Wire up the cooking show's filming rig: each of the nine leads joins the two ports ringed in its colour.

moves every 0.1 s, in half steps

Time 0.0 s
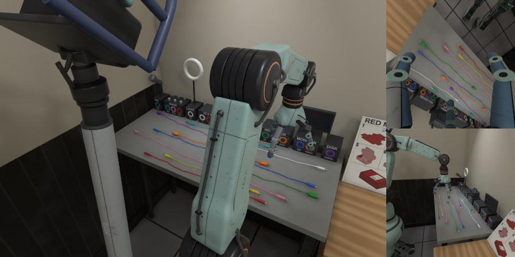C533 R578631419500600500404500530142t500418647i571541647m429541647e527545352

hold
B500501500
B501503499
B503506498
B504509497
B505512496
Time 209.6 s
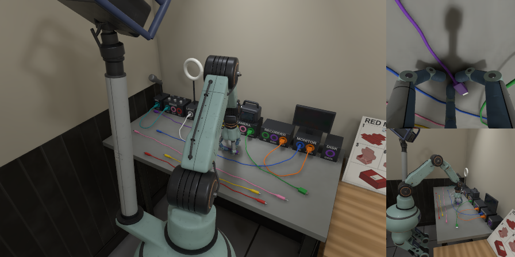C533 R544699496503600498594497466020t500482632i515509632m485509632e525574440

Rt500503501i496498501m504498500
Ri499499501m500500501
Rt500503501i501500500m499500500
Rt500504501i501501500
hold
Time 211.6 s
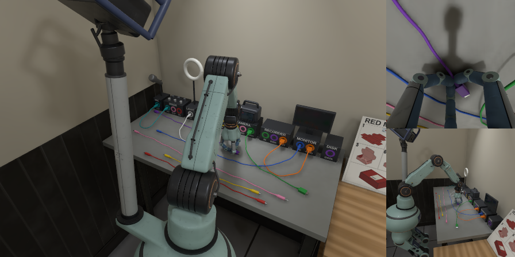C533 R544700496503600497594496466001t500499630i512508630m491505629e525575440

Rt500514488m517490485
hold
R500498500
R500492500
R500482500t500513490i482488486m515491487
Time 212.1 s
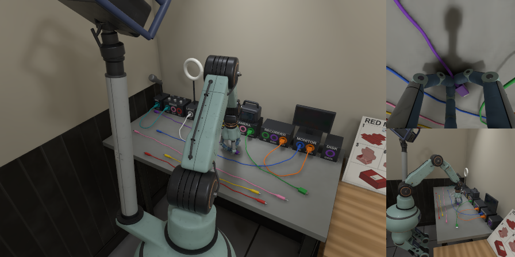C533 R544698496503600497594496466001t500499630i511508630m491505630e525574440

R500472497t500510493i486490490m511493491
R500458497
R500442500i485490489m512493490
R499434502t500511492
R499434502
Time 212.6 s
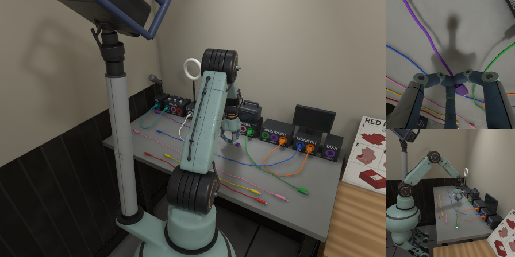C533 R544684496503600497594496466001t500499631i512509631m491505630e523567434

R500448500
R502462501
R502478501499500502500
R500486500
R500494500
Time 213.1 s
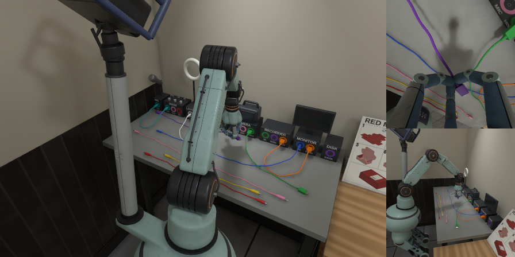C533 R544676496502600497594497466001t500500631i512509631m491505630e522564430

hold
hold
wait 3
R506500495500496500500
R514500491502492501500
R528500485503484500500
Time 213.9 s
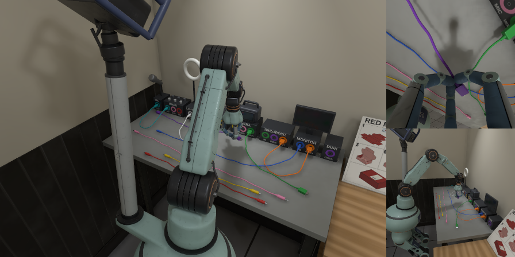C533 R545676495502600497595497469001t500500631i512509631m491505630e522563430

R540500479503478500500
R553500471503472500500
R561500467504466501500
R565500465504464501500
R565500465504464498500
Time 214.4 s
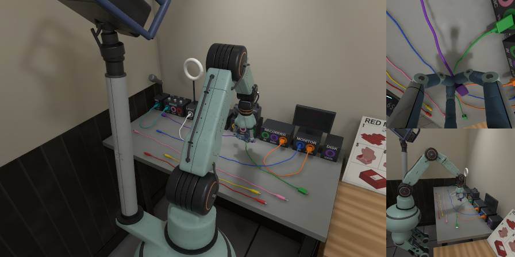C533 R560676487502600501600498496001t500500631i512509631m491505630e528561425

R565500465504464498500
R565500465504464498500
R566502464504462498500
R566502464502462497500
R565500465502464497500
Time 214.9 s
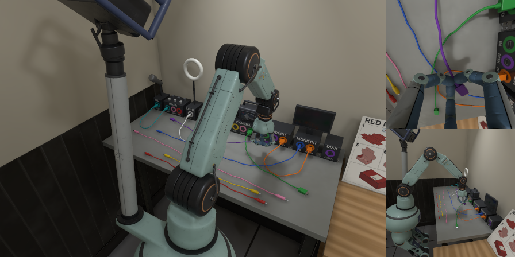C533 R578677478502600506595496531001t500500631i512509631m491505630e535561420

R563500467504464495500
R565500465505464496500
R565500465504464498500
R565502465504464495500
R565502465504462495500
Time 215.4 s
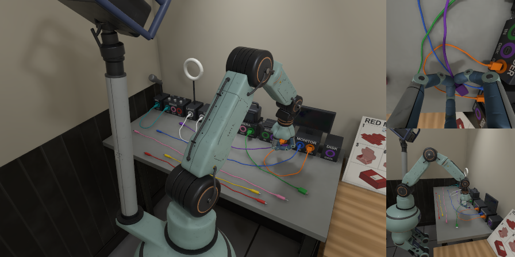C533 R596677469502599511579492561001t500500631i512509631m491505630e543563416

R565500465504462495500
R565500465504464495500
R565502465505464494500
R562502466503464492500
R566500464503464492500
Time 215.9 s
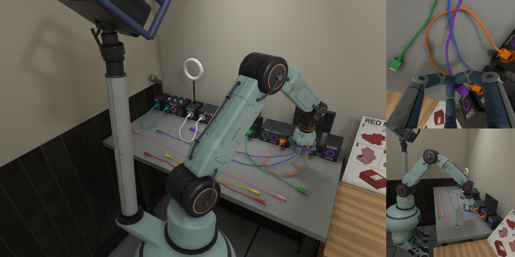C533 R614677459503599515553486584001t500500631i512509631m491505630e552566412

R565500465504464495500
R565502465504464495500
R565502465503464492500
R562504466504466491500
R560508472503468492500
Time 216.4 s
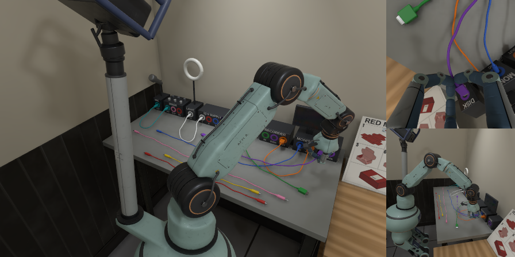C533 R631678450503598519521480596001t500500631i512509631m491505630e561572407

R553524481502472494500
R545542493502480494500i485489488
R528550505502490497500
R516550512
R509540511
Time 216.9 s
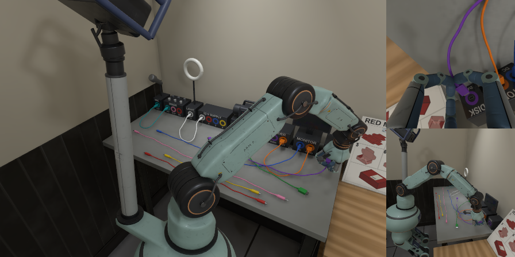C533 R642688449502598521505478598000t500500631i511509631m491505630e571583408

R504530508
R502516504
R500508503
hold
hold
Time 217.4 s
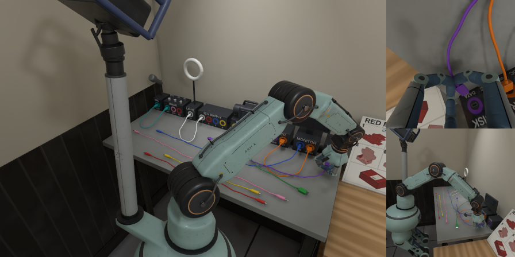C533 R642692450503598521505478598000t500500631i511509631m491505630e572586409

R500500500
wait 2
R506498509
R510498517499504502500
R514498525499506502500
R517496532500506500500
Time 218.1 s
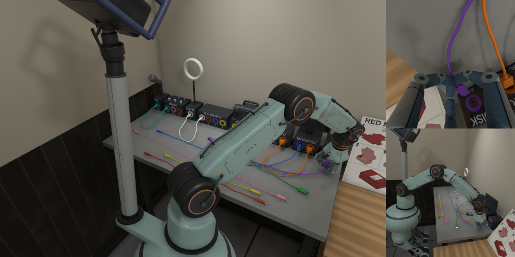C533 R645692454503598521508479597000t500500631i511509631m491505630e573589411

R518494533500506500500
R516496529499506502500
R514498522500504500500
R508500516500504500500
R506498509
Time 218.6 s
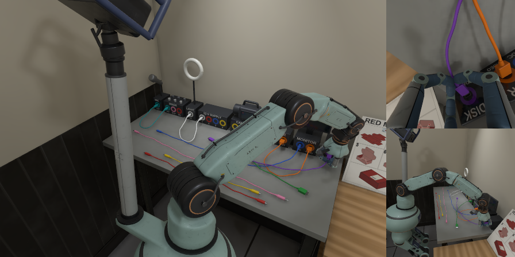C533 R648691461503598520513480597000t500500631i511509631m491505630e575595414

R505500506
R506502505
R505502504
R502500504
R502500504
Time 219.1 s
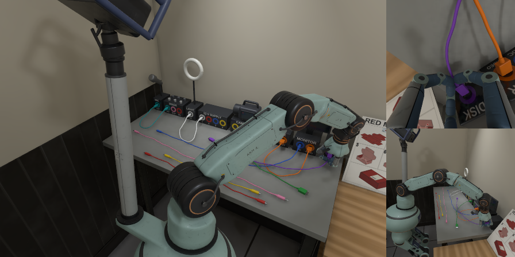C533 R649691462503598520513480597000t500500631i511509631m491505630e575597414

R504500505
Rt500512491i484489487m514492489
Rt500513489i482488484m516491486
R500500503t500515487i480486482m517490484
Ri479486481m518489483
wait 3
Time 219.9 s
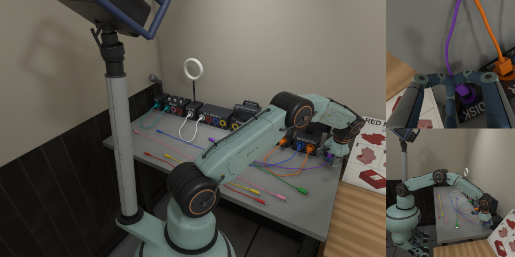C533 R650691462503598520513480597000t500500631i510508631m491505630e576598414

R502498504502500497500
R504496505505500496500
R503496507508500496500t500516487
R504496508509500494500m518490482
R506496509508500496500
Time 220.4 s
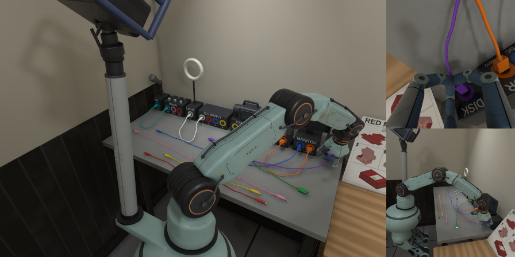C533 R650691463507596526512473596000t500500631i510508631m492504631e575595413

R506498512505500496500
R508498513505500496500
R508498516505500496500
R508500513504500498500
R508498513505500496500
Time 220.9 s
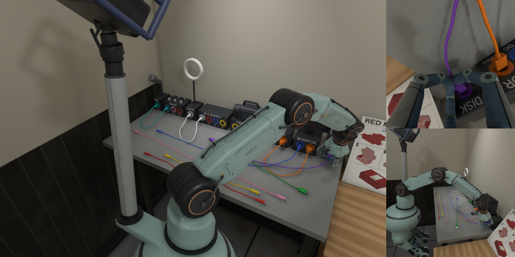C533 R651691464509595530511469595000t500499631i510508631m492504631e575594413

R509498514
R511498515502500497500
hold
hold
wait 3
R506500512
